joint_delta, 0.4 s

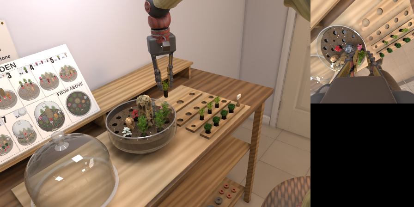R joints 35 19 22 75 0 64 19, 558 -367 224, -1 0 -100, -81 -59 0, 25. Torso joints 247. Camera 223 422 644, 38 -77 -51, -92 -39 -9

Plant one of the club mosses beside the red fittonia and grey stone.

R460554470431501540999494
